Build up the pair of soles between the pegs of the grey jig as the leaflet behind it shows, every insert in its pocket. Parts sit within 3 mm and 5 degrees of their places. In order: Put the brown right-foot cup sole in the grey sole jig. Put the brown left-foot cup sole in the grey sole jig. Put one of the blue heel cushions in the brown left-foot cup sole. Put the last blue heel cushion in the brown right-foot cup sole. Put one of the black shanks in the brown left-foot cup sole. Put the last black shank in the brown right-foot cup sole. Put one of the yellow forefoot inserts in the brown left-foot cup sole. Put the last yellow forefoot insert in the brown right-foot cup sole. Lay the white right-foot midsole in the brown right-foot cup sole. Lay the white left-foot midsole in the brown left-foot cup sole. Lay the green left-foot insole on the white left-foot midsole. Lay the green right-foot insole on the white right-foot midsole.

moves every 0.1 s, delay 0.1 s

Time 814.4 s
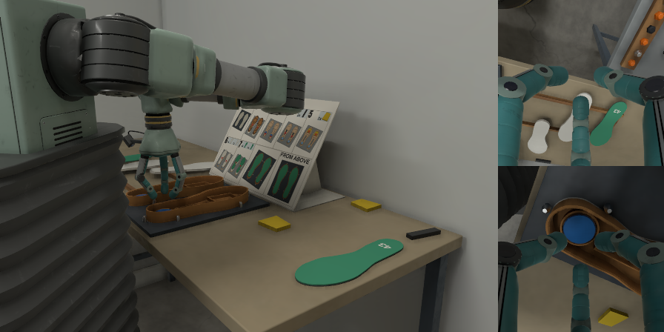C515 R448576479501600498581500558032t500476647i521512646m479512647e515518467 L343533527500600500401500513029t500523646i520489647m481489647e284494494

R500464500500504500500t500505500i496498500
R499444500501511500500t500505500i496498500m504498500
R499433500501519499500t500505500i496498500m504498500
R499427500502529498500t500505500i496498500m504498500e495461510
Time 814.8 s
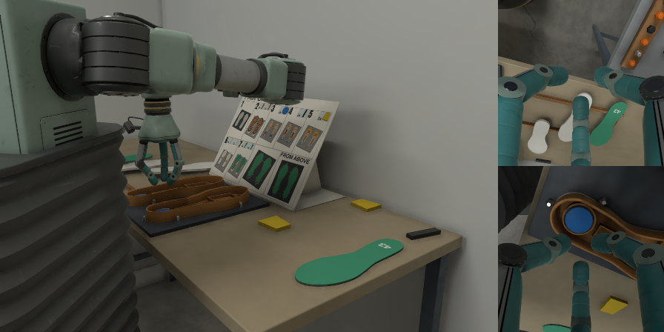C515 R447563479501600498586500551022t500482647i517510647m483510647e515510468 L343533527500600500401500513029t500523646i520489647m481489647e284494494

R500425500502538497500t500505500i496497500m504497500e492461510 Le501500501
R504427499503545497500t500505500i496497500m505497500e494463507
R510431497504550497500t500505500i496497500m505497500
R523438494504552498500i495498500m505497500
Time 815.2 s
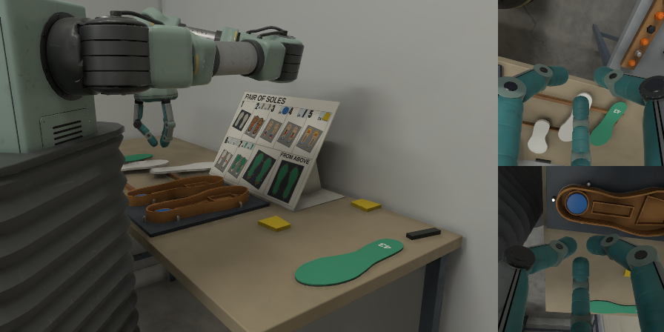C515 R448540480504600500599496510010t500488647i512507647m488507647e513498471 L343533527500600500401500513029t500523646i520489647m481489647e284494494

R536447491505553498500t500505498i493496497m507496497
R550462488505553498500t500501500i498499500m502499500
R559476485505553498500
R564488484506553499500e545494437
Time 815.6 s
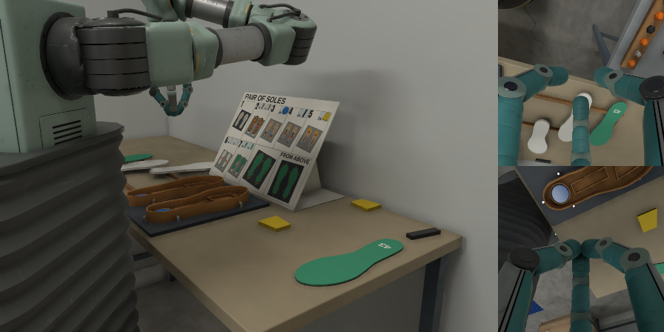C515 R461526477506600503589496454003t500491646i508505646m492505646e522490461 L343533527500600500401500513029t500523646i520489647m481489647e284494494

R566495483506553499500
R566498483507553499500
R566499483507553500500
R567500485507553500500
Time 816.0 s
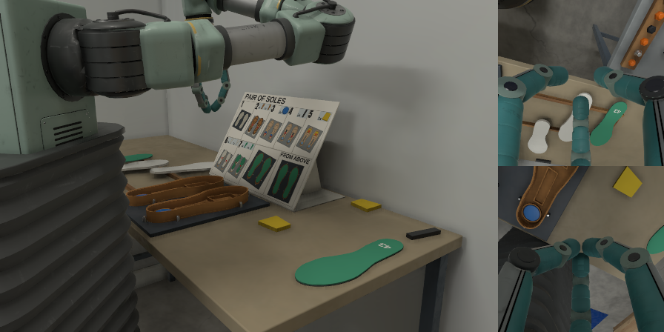C515 R482525472509599505550500413004t500490647i509505647m491505647e535490439 L343533527500600500401500513029t500523646i520489647m481489647e284494494

R567500488508553500500e522505430
R568500493508553500500
R567500498508553500500
R567500505509553501500
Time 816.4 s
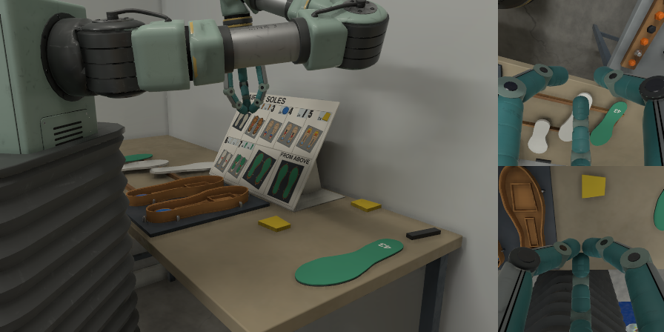C515 R503526470511599507495508400004t500490647i509505647m491505647e541492418 L344533527500600500401500513029t500523646i520489647m481489647e284494494

R566501511509553501500
R565500517510552501500
R563501522510552502500
R562500526511552502500
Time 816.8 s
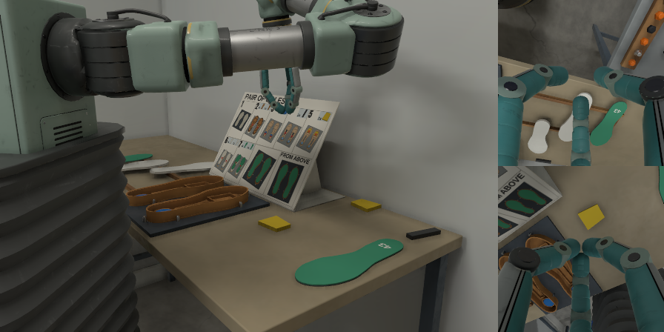C515 R523526474514599510442516420004t500490647i509505647m491505647e542495409 L344533527500600500401500513029t500523646i520489647m481489647e284494494

R561500528511552502500
R561501529511552502500
R560504529511552503500
R558511529512552503500
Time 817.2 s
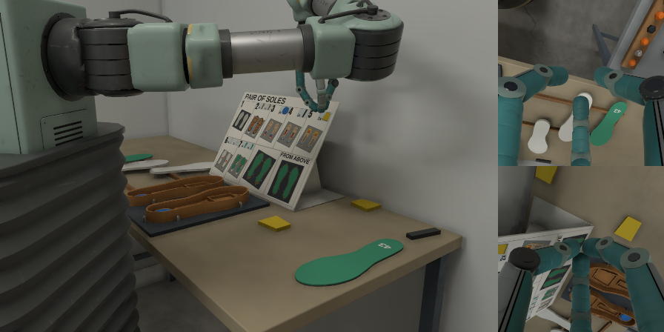C515 R543527483517598512408520465004t500490647i509505647m491505647e542496411 L344533527500600500401500513029t500523646i520489647m481489647e284494494

R556521529513551503500
R550535526512548503500
R542547524511543503500
R533558520509535503500
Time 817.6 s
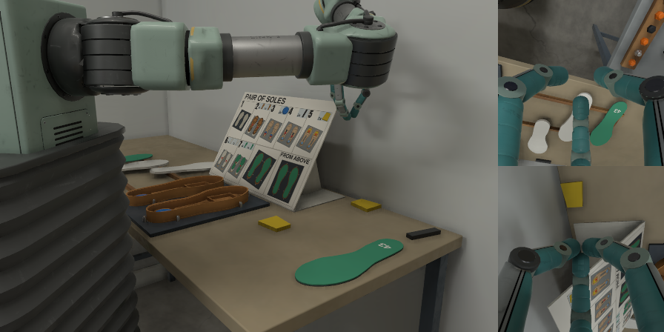C515 R560536491520597514403517519004t500490647i509505647m491505647e541501416 L344533527500600500401500513029t500523646i520489647m481489647e284494494

R524566517508526502500
R518570515505516501500
R515572513
R514571512502503500500
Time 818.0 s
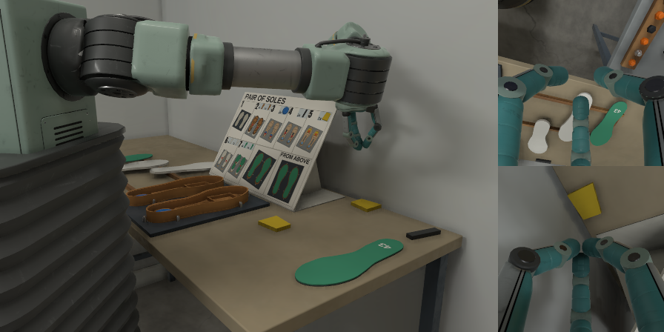C515 R567557496521597515410514542004t500490647i509505647m491505647e541509419 L344533527500600500401500513029t500523646i520489647m481489647e284494494

R514569511
R512560509
R509550507
R505532504
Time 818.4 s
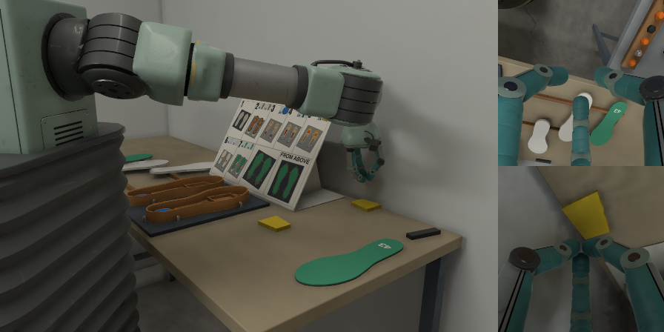C515 R572577500521597515410513543004t500490647i509505647m491505647e539518423 L344533527500600500401500513029t500523646i520489647m481489647e284494494

hold
R500505500
hold
hold
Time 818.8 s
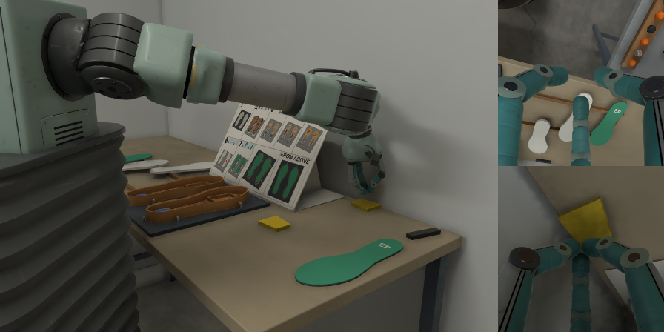C515 R573582500522596515410513543004t500490647i509505647m491505647e538520424 L344533527500600500401500513029t500523646i520489647m481489647e284494494

hold
hold
hold
R498497500
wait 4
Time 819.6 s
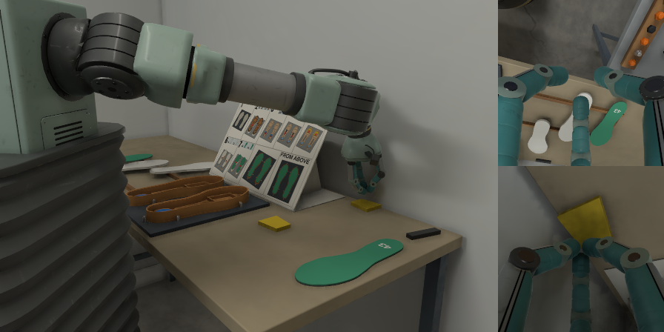C515 R572581500522596515410513543004t500490647i509505647m491505647e538520424 L344533527500600500401500513029t500523646i520489647m481489647e284494494

R498508498
R497517497
R497520497
R499515498
R500509499
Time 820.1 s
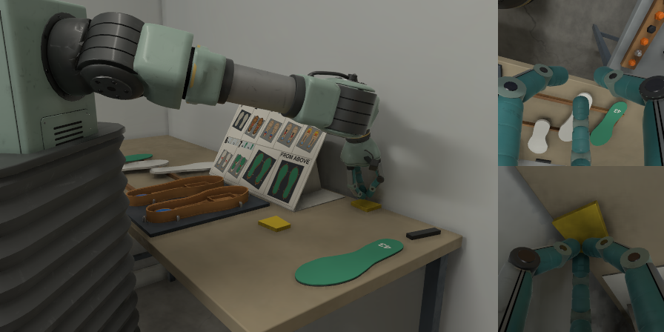C515 R572586500522596515410513543004t500490647i509505647m491505647e537522424 L344533527500600500401500513029t500523646i520489647m481489647e284494494

R500505499
hold
hold
hold
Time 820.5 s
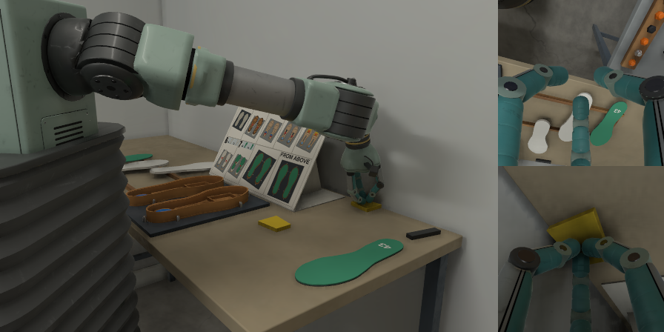C515 R572588500522596515410513543003t500490647i508505646m491505647e537523424 L344533527500600500401500513029t500523646i520489647m481489647e284494494

hold
hold
R500500499
hold
hold
Ri502501501
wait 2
R498499498i503502501
R496499495
R493499490i503502502
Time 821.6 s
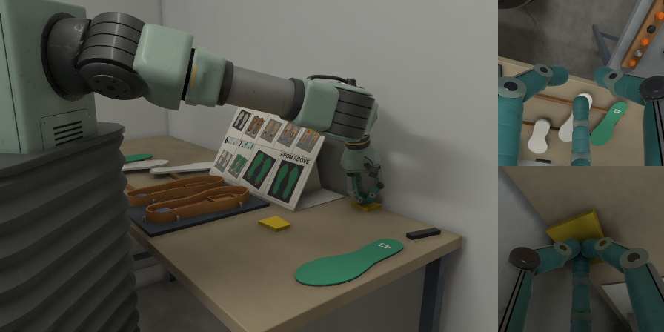C515 R572588500522596515410513543003t500490647i507504646m491505647e537523424 L344533527500600500401500513029t500523646i520489647m481489647e284494494

R489499486
R484499480i504502502
R481499475i504502502
R478499472
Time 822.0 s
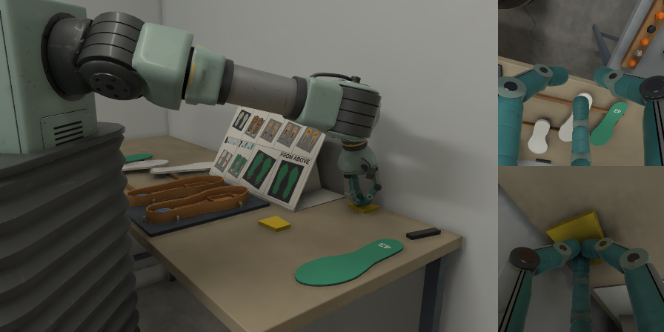C515 R568588495522596516411514543003t500490647i507505646m491505647e539521417 L344533527500600500401500513029t500523646i520489647m481489647e284494494

R477499471i505502503
R477499471
R477500471
R477500470
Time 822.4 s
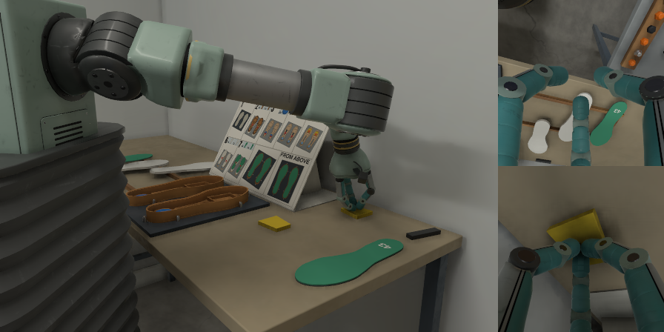C515 R561588486522596516411514543003t500490647i508505646m491505647e541517408 L344533527500600500401500513029t500523646i520489647m481489647e284494494

R477500470i505503502
R477500470
R476500470i506503503
R476500470
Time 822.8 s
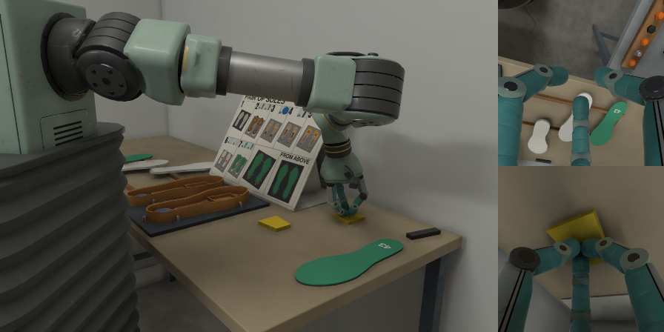C515 R555588477522596516411514543003t500490647i508505646m491505647e542511400 L344533527500600500401500513029t500523646i520489647m481489647e284494494

R476500470i506503503
R477500470
R477500470
R477500470i507503503
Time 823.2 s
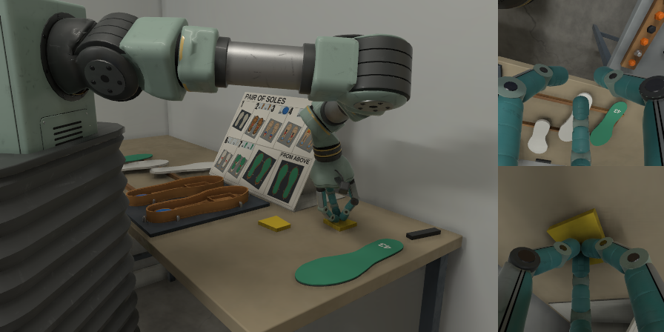C515 R546588468522596516411514543003t500490647i508505646m491505647e542505394 L344533527500600500401500513029t500523646i520489647m481489647e284494494

R477500470
R477500471
R479500473
R485497479
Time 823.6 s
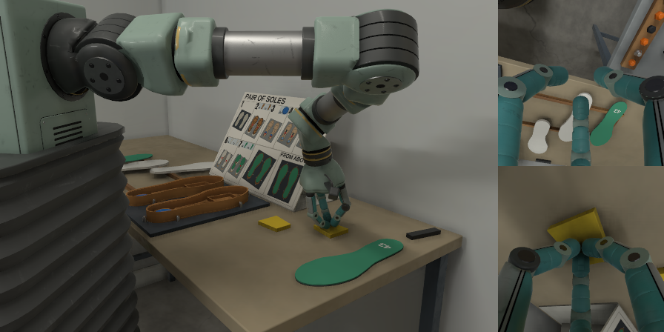C515 R540588460522596516411514543004t500490647i509505647m491505647e541498390 L344533527500600500401500513029t500523646i520489647m481489647e284494494

R491493488
hold
hold
Ri498499499
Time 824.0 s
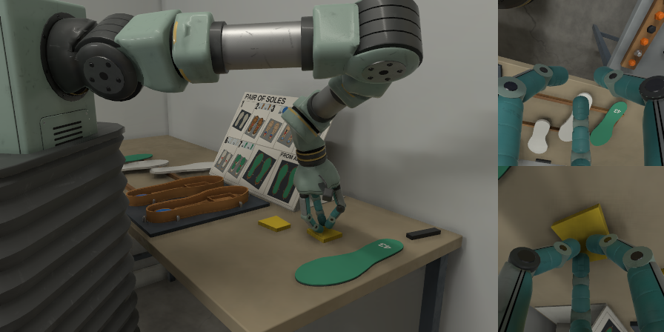C515 R538587457522596515410513543008t500490647i514507649m491505647e541495388 L344533527500600500401500513029t500523646i520489647m481489647e284494494

Ri495498498
hold
hold
R501482497500501500500t500492500i505503499m493504500
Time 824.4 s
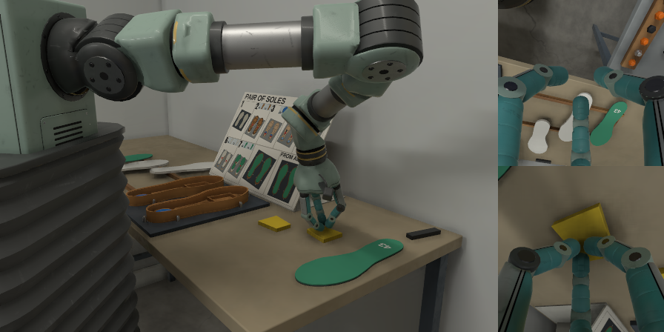C515 R538587457522596515410513543005t500490647i510506647m491505647e541495388 L344533527500600500401500513029t500523646i520489647m481489647e284494494

R506467495500503501500t500487500i510506499m489507500
R525461495499511503500m490506500e496482487
R546468498498519506500
R565480501497528508500
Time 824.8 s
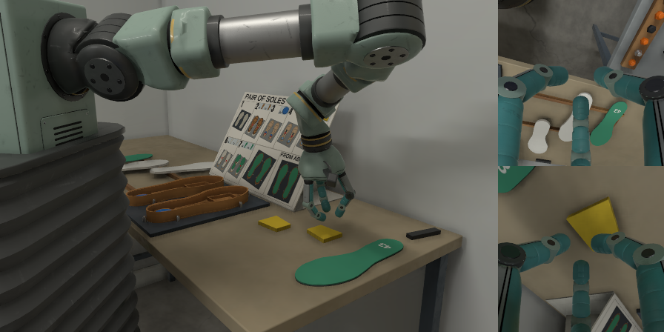C515 R547577456520597512416511553028t500478647i519511646m481511647e540490385 L343533527500600500401500513029t500523646i520489647m481489647e284494494

R575489503496532509500
R578494504496535508500
R578497504495535507500
R575500503495534506500
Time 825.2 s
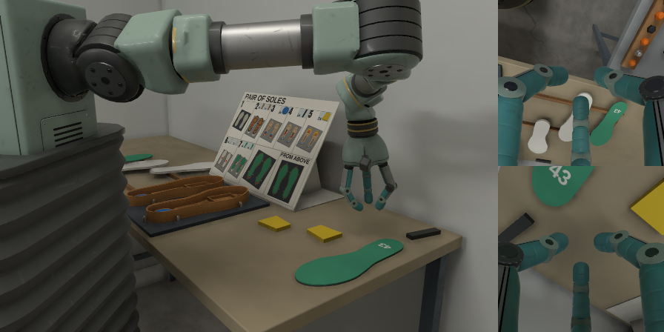C515 R568575457514599502436508576029t500477647i520512646m480511647e541497390 L344533527500600500401500513029t500523646i520489647m481489647e284494494

R570504502495532505500
R556512500496525504500
R542519499496517502500
R525518498
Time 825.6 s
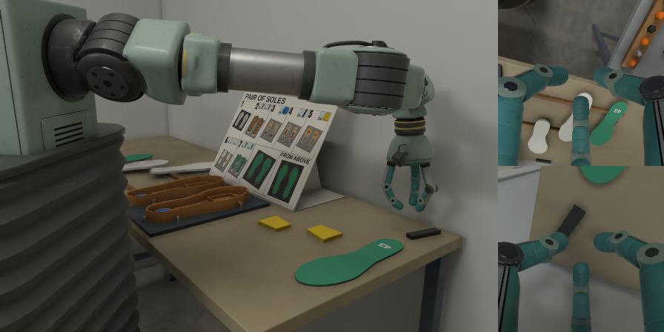C515 R587578457507600495460508591029t500477647i520512646m480511647e542512403 L344533527500600500401500513029t500523646i520489647m481489647e284494494

R513512498498504499500
hold
hold
R499499499
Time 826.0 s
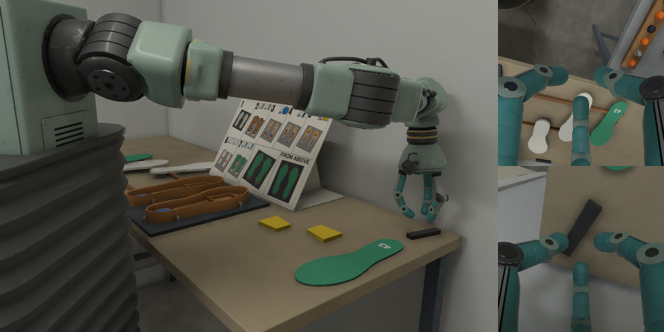C515 R591581457507599493464510593029t500477647i520512646m480511647e541515407 L344533527500600500401500513029t500523646i520489647m481489647e284494494

hold
hold
R499507499
R500516498
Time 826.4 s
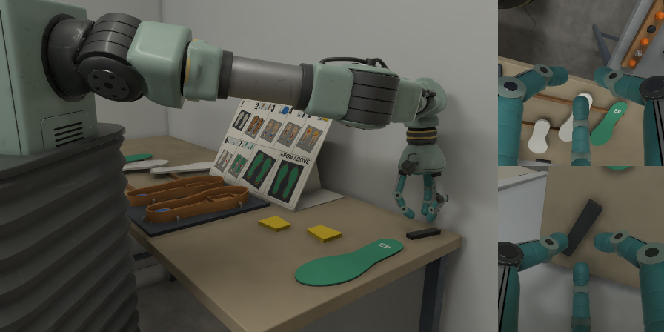C515 R591582457508599493464510593029t500477647i520512646m480511647e541515408 L344533527500600500401500513029t500523646i520489647m481489647e284494494

R501522497500501499500
R501522497
R500516498
hold
